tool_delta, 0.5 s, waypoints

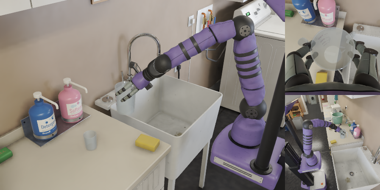R -78 673 1158, -66 70 29, 40 0 92, 88, tips 19 -52 147, 18 52 147, -18 52 147, -18 -51 147. Camera 1793, 0 51 86, 100 0 0

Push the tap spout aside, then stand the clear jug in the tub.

R467661541480500520485t500518499i500473499m500472498r500527498
